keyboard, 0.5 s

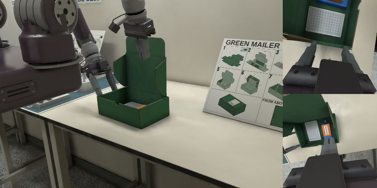R -1 194 1006, 14 96 25, 71 8 -70, 2. L -165 364 1165, 34 88 -33, -70 0 -72, 69. Base. Camera 448, -2 32 95, 100 6 0

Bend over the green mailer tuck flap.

R> a4 r70 w101 k1 l4 z4
